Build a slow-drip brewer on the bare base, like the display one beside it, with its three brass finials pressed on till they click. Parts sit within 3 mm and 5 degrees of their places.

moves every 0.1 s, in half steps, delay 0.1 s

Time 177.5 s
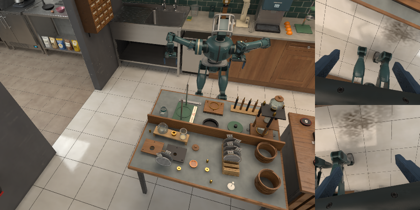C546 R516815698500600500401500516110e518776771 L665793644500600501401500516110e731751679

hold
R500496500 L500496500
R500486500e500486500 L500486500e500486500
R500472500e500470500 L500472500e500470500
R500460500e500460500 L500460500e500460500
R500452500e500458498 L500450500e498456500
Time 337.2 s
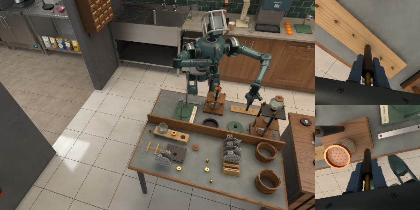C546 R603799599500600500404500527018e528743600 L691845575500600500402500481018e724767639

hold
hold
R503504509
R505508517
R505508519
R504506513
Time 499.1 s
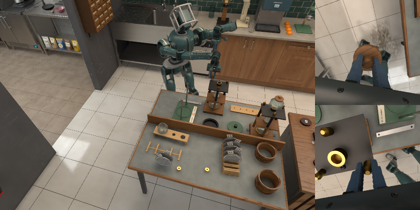C546 R603784599500600500404500528017e537745630 L621773688500600500428500430020e669740743

hold
hold
R504506509e496494500
R507512517
R507512517
R505510512
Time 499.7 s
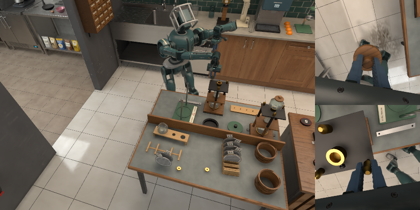C546 R604785601500600500404500528017e536744630 L621773688500600500428500430020e669740743

R503504506
hold
hold
R500500500
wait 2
R500510500
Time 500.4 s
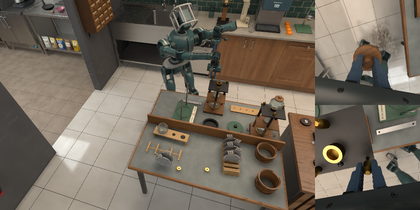C546 R605787602500600500404500528017e536744629 L621773688500600500428500430020e669740743

R500522500499500502500
R498532499
R500534500
R500524500
hold
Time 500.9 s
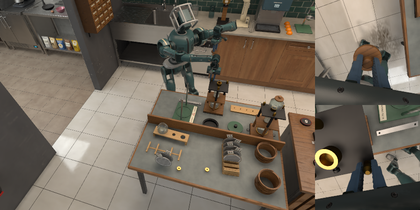C546 R605794602499600500404499528017e535748628 L621773688500600500428500430020e669740743

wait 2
R500510500
R500518500
R500526500500500500500
R501534498
R501534498
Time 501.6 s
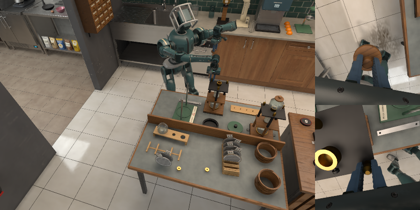C546 R605794603500600499404500528017e534748627 L621773689500600499428500430020e669740743

hold
hold
hold
R501518498
R501508498
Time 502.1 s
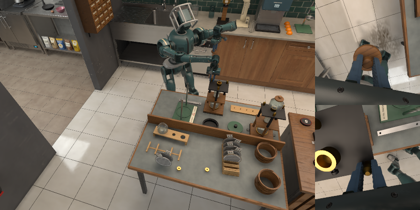C546 R604795603500600499404500528017e534749627 L621773689500600499428500430020e669740743

R501496498
R500488500
R499486502
hold
hold
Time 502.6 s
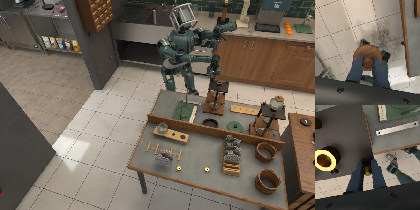C546 R604794602499600500404499528017e535748628 L622773688500600500428500430020e669740743

hold
R500504500
R500512500
R500508500
R500500500500500500516
R500498500
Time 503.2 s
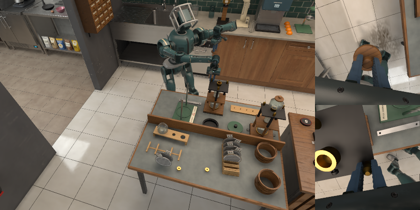C546 R605795602500600500404500528022e534749627 L621773688500600500428500430020e669740743

hold
hold
R500496500
R500474500
R500446500
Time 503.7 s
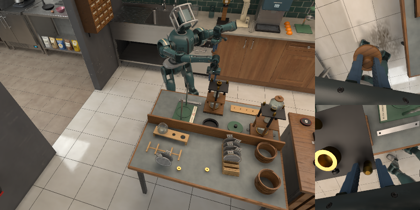C546 R605794602499600500404500528033e534748627 L621773688500600500428500430020e669740743

R497420501e513458523
R490410506500498500500e507450522
R463422514500496500500
R433448523500494500500
R411478527500492500500
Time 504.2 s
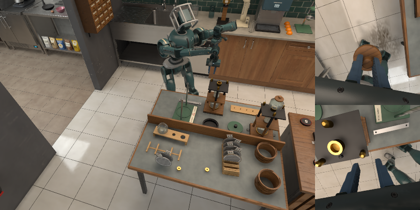C546 R599774605500600499403500526033e533738630 L622773688500600500428500430020e669740743

R403500532502490501500
R403510534502490501500
R403510534500492500500e393504479
R403510534500492500500e395504489
R400512535502492501500e398510496
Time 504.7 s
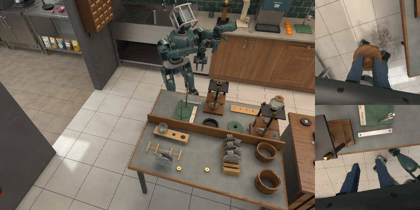C546 R573773613500600499402500518033e504737621 L621773688500600500428500430020e669740743

R401512533502492501500e402514500
R403510534502490501500
R403510534502490501500
R402510536502492501500
R403510534502492501500
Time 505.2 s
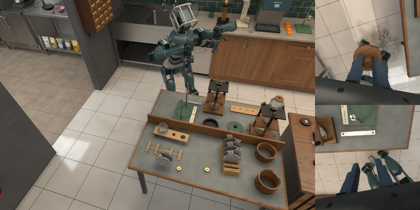C546 R547776622500600499400500509033e477741622 L621773688500600500428500430020e669740743

R403512534502492501500
R411510532502492501500
R422508527502492501500
R442506519
R461506513502496501500
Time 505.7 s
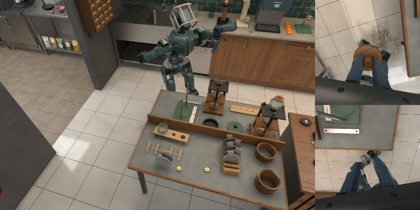C546 R524778630501600500400501502033e454748630 L621773688500600500428500430020e669740743

R482502508
R495500502
hold
hold
hold
B497496496
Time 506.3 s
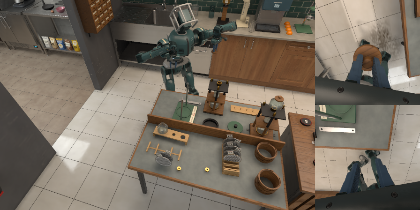C546 R520778631500600500400500501033e450750633 L621773688500600500428500430020e669740743

B492489489
B486482482
B481476476
B478472471
B476469467
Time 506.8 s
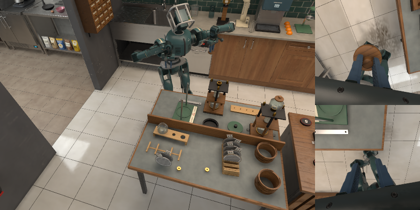C546 R507778634500600500400500506033e436750639 L611773685500600500425500434020e661740738

B475468466
B475469468
B478472471
B481477475
B486482481
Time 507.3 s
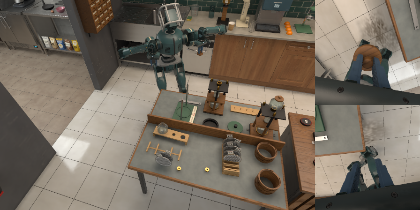C546 R474778643500600500402500518033e405750656 L583773681500600500417500444020e640740727

B491489488
hold
hold
R504500499499500502500
hold
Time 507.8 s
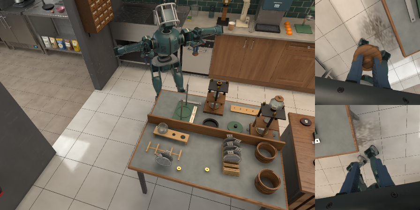C546 R464778647500600500402500522033e395750663 L575773681500600500415500447020e633740724

hold
hold
R500500500
hold
hold
hold
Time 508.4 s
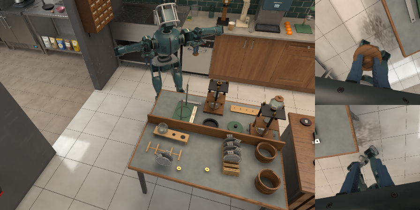C546 R464778647500600500402500522033e396750662 L575773681500600500415500447020e633740724

hold
B500498503
B500494508
B500490514
B500486520
B500483525
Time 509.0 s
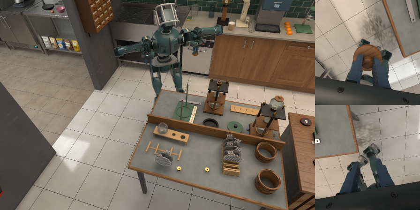C546 R464778645500600500402500519033e395750659 L574773682500600500416500445020e631740727

B501479530
B501476534
B501473539
B501470543
B501468546
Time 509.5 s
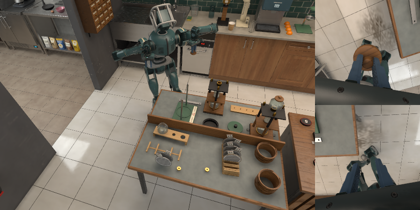C546 R465778637500600500400500508033e395750643 L570773686500600500424500436020e621740738

B501466548
B502464551
B502463553
B502462554
B502462555
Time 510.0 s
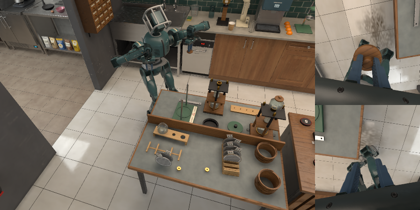C546 R467778624500600500401500489033e397750617 L561773692500600500437500422020e602740752

B502462555
B501462554
B501463553
B502464552
B502466549
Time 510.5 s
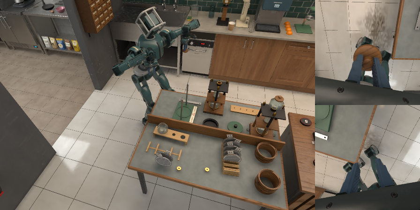C546 R473778611500600500405500469033e406750589 L550773697500600500454500411020e578740764

B501468546
B501470543
B501472540
B501475536
B501478531
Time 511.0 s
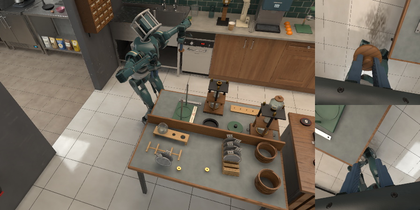C546 R479778601500600500412500453033e417750568 L541773699500600500470500405020e557740770

B500482526
B500485521
B500489516
B500493510
B500497505
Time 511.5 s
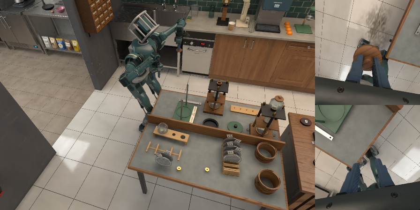C546 R484778596500600500417500445033e425750557 L536773699500600500479500402020e545740771

hold
hold
hold
R503514476500498500506
R505532450500496500515
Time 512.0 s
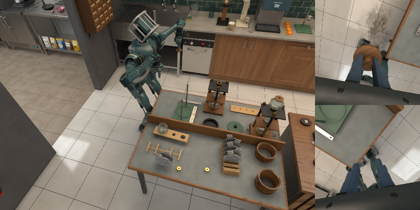C546 R484778595500600500417500444033e426750556 L536773700500600500480500402020e544740772

R507546431500494500500
R509552418500492500513
R511554413500492500500
R510554411500492500509
R510556411498492501500
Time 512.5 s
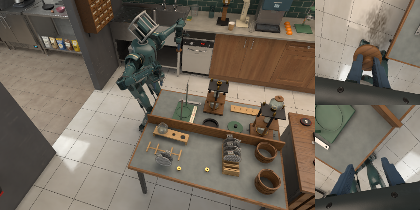C546 R487790577500600500421500439056e418758556 L536773699500600500480500402020e544740772

R511556413497492499509
R511556413499494498500
R510554411499494498509
R512554410499492498500
R513556412498492501509
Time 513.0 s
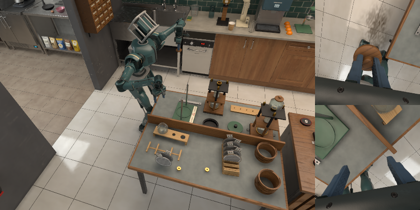C546 R489805553500600501425500434083e415763556 L536773699500600500480500402020e544740772

R513556412498492501500e521504498
R513554412499492498509e529500496
R513552412499492498500
R514552414499492498507
R513550421499494498500
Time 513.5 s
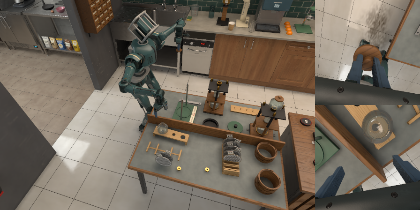C546 R492822526499600501431500428105e424765555 L536773699500600500480500402020e544740772

R512544433497494499500
R510532450497494499503
R508520467
R505508484
R504502495500500500500
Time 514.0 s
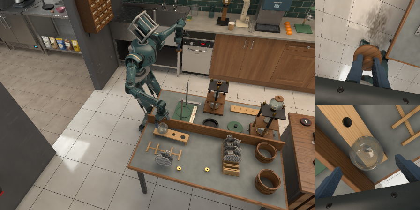C546 R494831513500600500434500425110e432767555 L536773699500600500480500402020e544740772

R502500499
hold
R501502502
R501516506
R501530511
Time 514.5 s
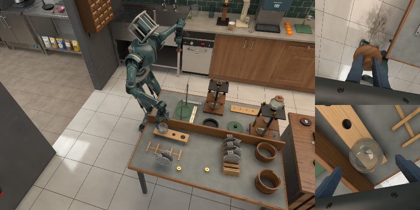C546 R495832512500600500434500425110e433768555 L536773699500600500480500402020e544740772

R500540509
R501544502
R500546500
R500544500
R500542500
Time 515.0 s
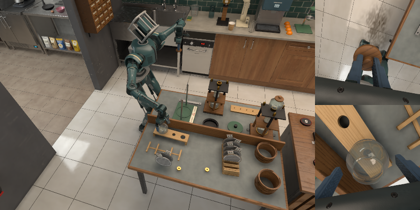C546 R495843513500600500434500425110e434771555 L536773699500600500480500402020e544740772

R500538500
R500524500
hold
hold
R500500500499500498473
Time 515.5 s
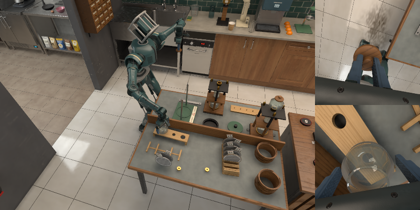C546 R495850513500600500434500425110e436774555 L536773699500600500480500402020e544740772

hold
hold
hold
hold
hold
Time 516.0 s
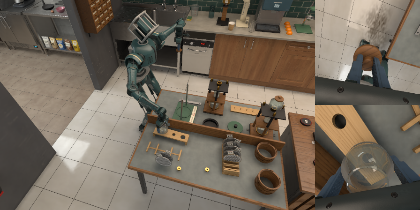C546 R495850513501600500434500425090e435774555 L536773699500600500480500402020e544740772

hold
R500500500500500500504
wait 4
R500468500e498480496
R502434504
R500410518
R497406538
R498414562
